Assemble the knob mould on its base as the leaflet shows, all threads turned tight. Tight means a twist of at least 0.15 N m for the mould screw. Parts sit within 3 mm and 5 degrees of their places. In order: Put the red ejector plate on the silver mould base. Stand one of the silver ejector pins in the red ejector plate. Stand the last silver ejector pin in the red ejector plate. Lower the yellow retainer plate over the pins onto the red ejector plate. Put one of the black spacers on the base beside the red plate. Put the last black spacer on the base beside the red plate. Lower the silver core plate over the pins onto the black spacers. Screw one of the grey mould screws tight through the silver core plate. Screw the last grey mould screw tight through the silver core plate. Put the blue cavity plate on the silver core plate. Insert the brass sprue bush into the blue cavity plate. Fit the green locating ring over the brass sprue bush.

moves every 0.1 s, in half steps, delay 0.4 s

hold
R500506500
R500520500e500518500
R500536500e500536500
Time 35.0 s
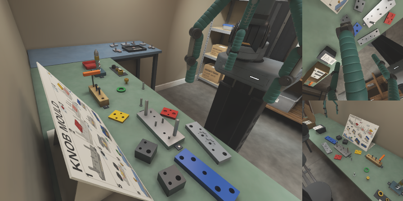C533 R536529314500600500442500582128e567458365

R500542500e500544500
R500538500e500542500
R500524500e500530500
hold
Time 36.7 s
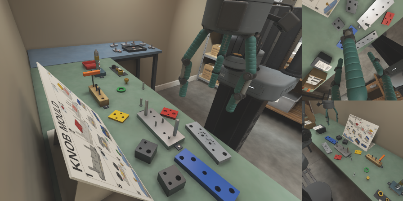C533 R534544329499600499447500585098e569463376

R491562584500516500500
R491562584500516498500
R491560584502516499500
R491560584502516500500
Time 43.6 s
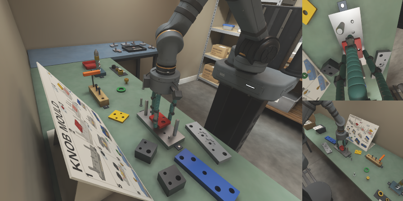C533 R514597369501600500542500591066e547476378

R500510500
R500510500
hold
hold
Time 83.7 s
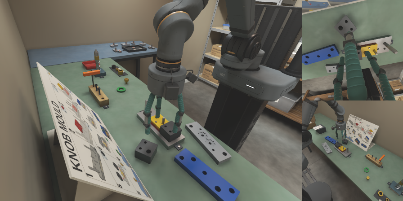C533 R511585345501600500406501535086e547473371

R484538483500472500500
R492542492500484502500
R498530500
hold
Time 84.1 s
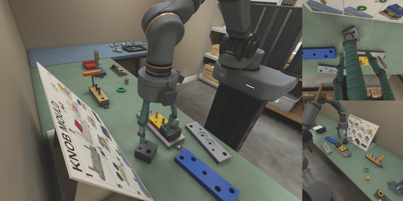C533 R505586338500600500400500507086e542478368

hold
R500500500498500500500
hold
hold
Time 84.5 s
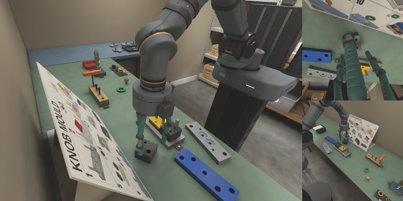C533 R503594336500600501400500492086e538483365

R498514500
R498530500
R498540500502500500500
R500538500
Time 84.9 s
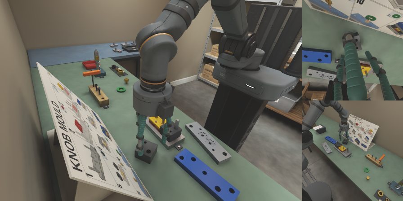C533 R503594336500600500400500492086e538483365

R500532498
R500524500
R500514500
hold
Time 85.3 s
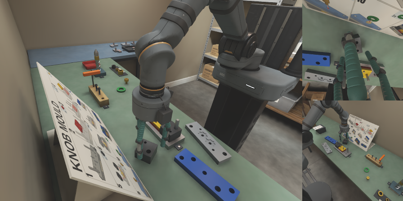C533 R502600336500600500400500492086e536486364

hold
R500500500500500500471
hold
hold
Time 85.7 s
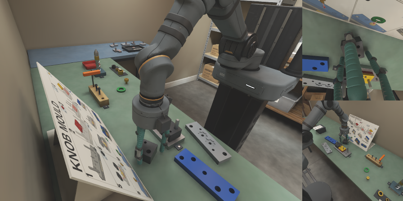C533 R502605336500600501400500492086e535489362

hold
hold
hold
hold
hold
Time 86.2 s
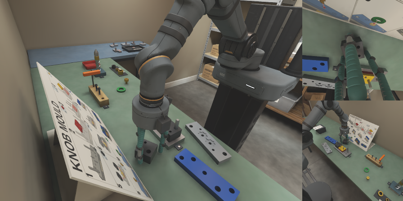C533 R502605336500600501400500492074e535489362

hold
hold
R500470500
R500442500500502500500
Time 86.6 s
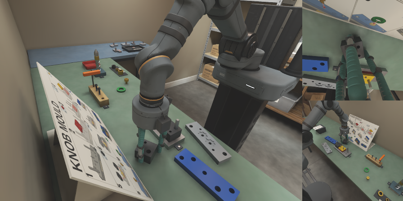C533 R503605336500600501400500492068e535489362

R499426504500518502500
R501426511500538500500
R501436521500552500500
R503450530500556500500
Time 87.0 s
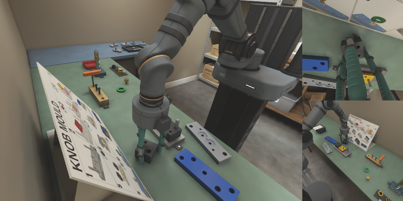C533 R503603336500600501400500492068e535488363

R505464538500558498500
R504470542500560498500
R501478544500560500500
R503482546502560500500
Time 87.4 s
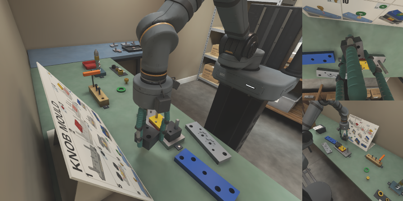C533 R502588338500600500401500516068e540480368

R505486547502560499500
R505488547500558498500
R503490546500558500500
R503490546500560500500
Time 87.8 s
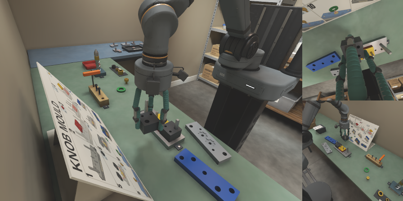C533 R503582347500600500418500557068e543474374

R505490547502560500500
R504490549502560500500
R504490550500558500500
R504490550500558498500
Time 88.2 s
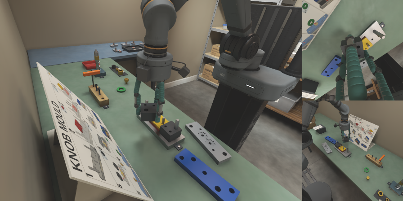C533 R504580357501600500451501587068e545471379

R503488554500560498500
R503490552500558500500
R505502545500548500500
R504514532502536500500
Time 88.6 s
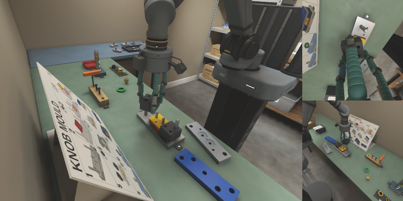C533 R505578367500600499493501600068e548468385

R502512517502520499500
hold
hold
R500498500
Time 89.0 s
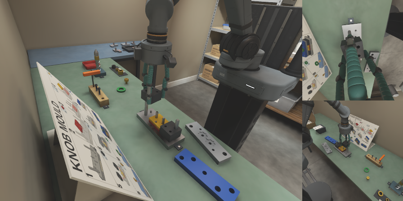C533 R505577378501600498534501594068e550466390

hold
R498502500
R498504500
R500504500
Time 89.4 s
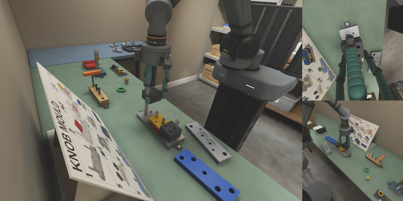C533 R505578381501600499543500590068e549467391

R500504500501500502500
R502506500
R502508500
R500508500
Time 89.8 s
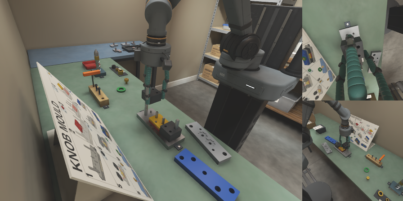C533 R505579380501600499542500591068e548467391

R500508500
R500510500
R500510500
R500510500
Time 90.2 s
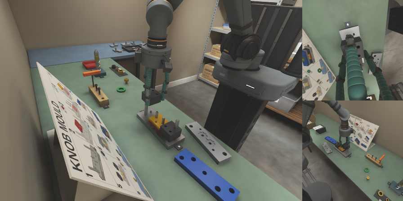C533 R505581380500600500542500591068e548467390

R500510500
R500510500
R500508498
R500508498
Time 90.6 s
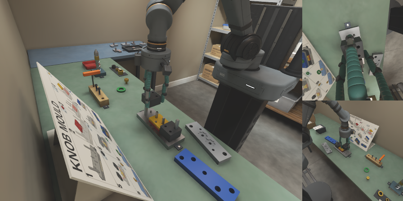C533 R505583380500600500542500591068e546468390

R500510498
R500510498
R500510500
R500510500
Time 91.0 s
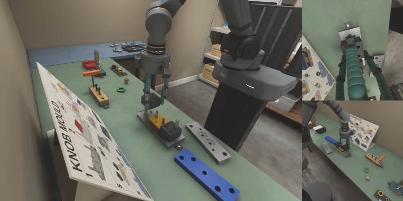C533 R505586381500600500543500591068e545469389

R500510498
R500510498
R500508498
R500508498
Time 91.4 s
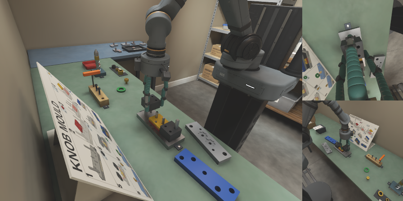C533 R505588381500600500543500591068e543470389

R500510500
R500510500
R500510498
R500510498
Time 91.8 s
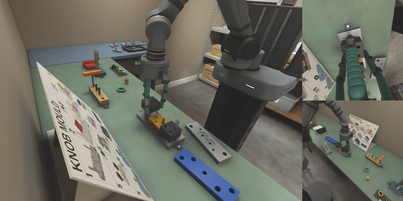C533 R505590381500600500543500590068e542471389

R500510498
R500510500
R500510500
R500510500
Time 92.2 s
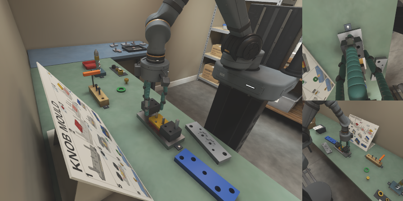C533 R505593381500600500543500590068e541473388

R500510498
R500510498
R500510498
R500510498
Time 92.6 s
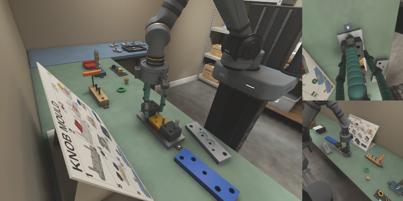C533 R505595381500600500542500591068e539474388

R500510498
R500510498
R500508498
R500504498
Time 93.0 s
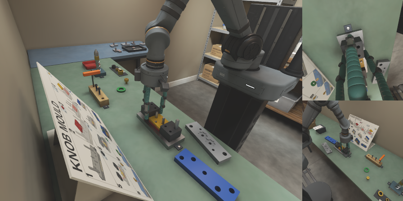C533 R505598381500600500543500591068e538475388

R500502500
hold
hold
R500498500500500500500
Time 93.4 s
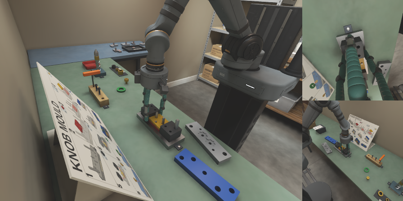C533 R505600381500600500543500590068e536476387

hold
hold
hold
R500500500500500500511
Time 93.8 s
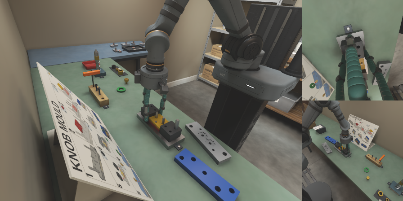C533 R505600381500600499542501591068e536476388

hold
hold
hold
R500492500
R500468500
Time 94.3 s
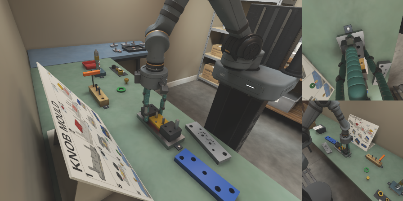C533 R505600381500600499542501591069e536476388

R500444500
R500422500
R500414500
R500416500502500499500
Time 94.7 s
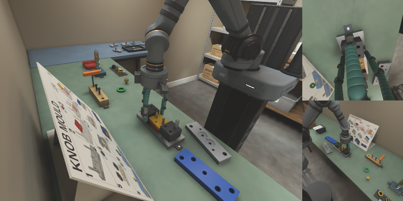C533 R505599380500600499543501591079e537476388

R500434500502500499500
R500466500
hold
R498500500
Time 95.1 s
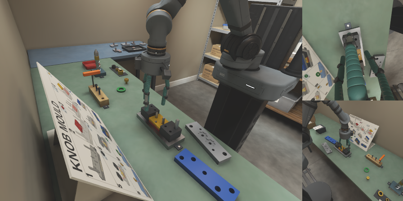C533 R505584380500600499543501590079e546468390

hold
hold
B500497500
B500486500
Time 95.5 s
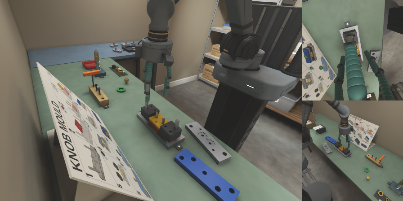C533 R505575381500600500543500590079e551466391

B500471500
B500458500
B500453500
B500458500
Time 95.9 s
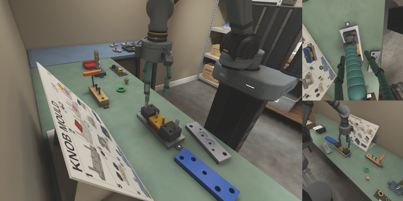C533 R505575381500600500543500591079e550466391

B500471500
hold
hold
hold
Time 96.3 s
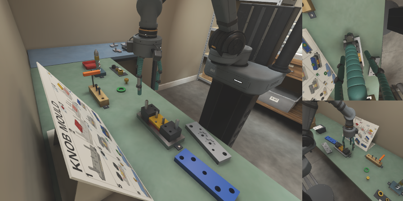C533 R496575394500600500543500590079e541466404

hold
hold
hold
hold
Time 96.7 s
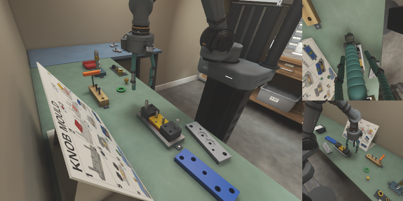C533 R492575400501600500543500590079e537466410

R505500497500500500521
R527506492500506500500
R553510485500510500500
R581514475500516500500
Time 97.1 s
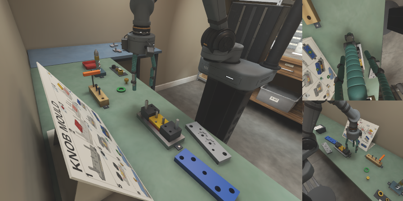C533 R492575399500600500543500590079e537466410

R598516469500520500500
R605518469500524500500
R605518467500526500500
R605518467502526499500
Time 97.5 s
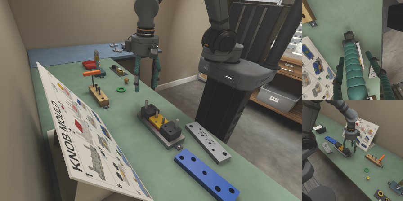C533 R497577398500600500546500589093e541464409

R604518462502526499500e570498466
R594520445500526498500e567506455
R582520428500528500500e559514447
R572520417500526500500e550516447
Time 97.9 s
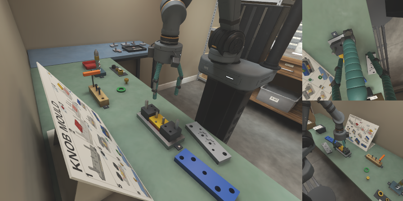C533 R519580391499600499560501580100e555461404

R569520414500526500500
R568522416500526500500
R565526421500524500500
R556532432498518500500
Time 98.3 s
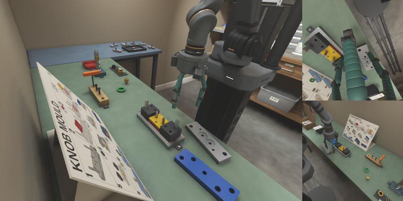C533 R539585380500600500575500566100e569462395

R545538443498516500500
R530540462498512500500
R517538480498508500500
R506524491498504500500
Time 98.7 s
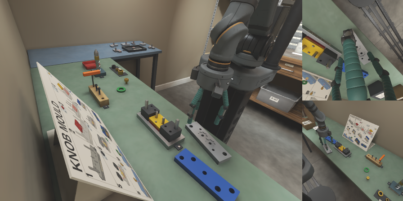C533 R554590362500600501586500550100e577466383

hold
hold
hold
R500516502
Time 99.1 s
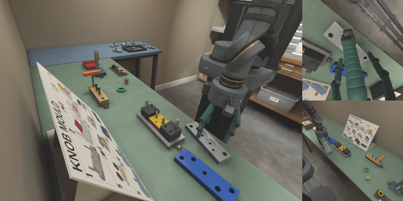C533 R561598353500600501591500542100e579472374

R500532502
R500536500
R500528500
R500516500
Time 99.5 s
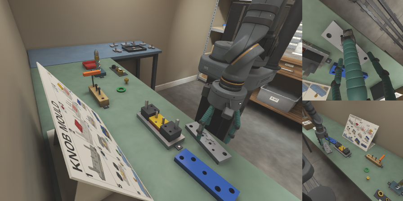C533 R561599353500600500591500542100e578472374

hold
hold
R502498500500500500471
R502500500
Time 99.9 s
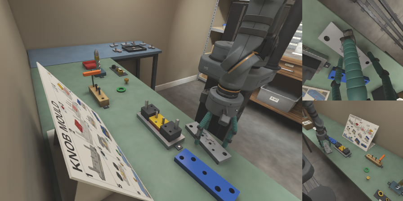C533 R561606353500600500591500542100e575477370

R500500500
hold
hold
hold
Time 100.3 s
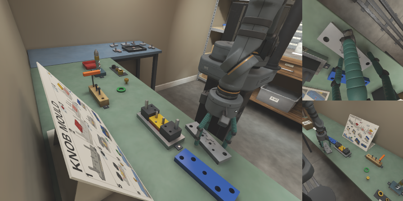C533 R561606353500600500591500542098e575477370

hold
hold
hold
hold
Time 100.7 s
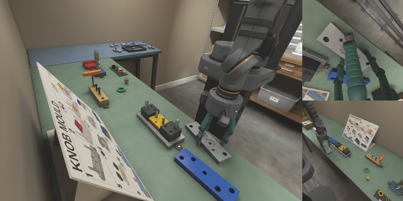C533 R561606353500600500591500541082e575477370

R500476500
R498448500500498500500
R491424504500496500500
R482410508500494500500
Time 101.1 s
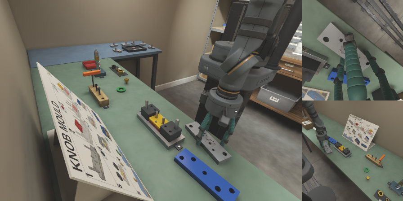C533 R561606353500600500591500542081e575477370

R468408513500494500500
R451418516500492500500
R432436524500492500500
R418454531500492500500
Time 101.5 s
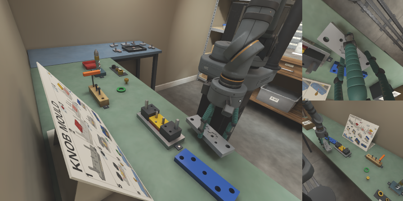C533 R560594354500600500590500544081e578471375

R409472533500492500500
R407486534500492500500
R411496533500492500500
R416498532500492502500
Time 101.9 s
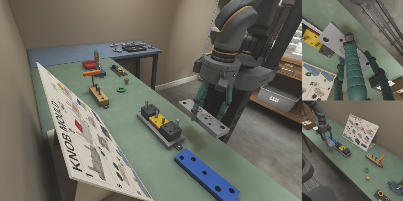C533 R549579358500600500587500549081e580464386

R425498529501494502500
R436500523500496502500
R457510516500496502500
R473518510
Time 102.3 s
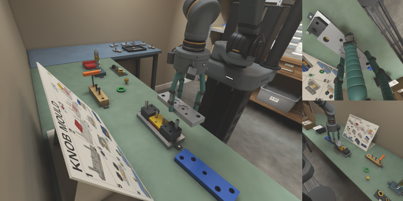C533 R529577365502600501584498554081e567464389

R490514506
hold
R502496500
hold
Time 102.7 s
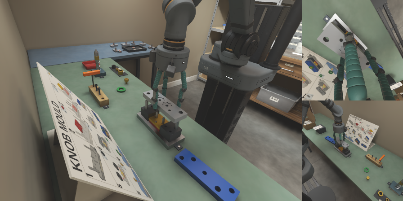C533 R517578370501600501582499557081e557466391

hold
hold
R500498500
R500500500
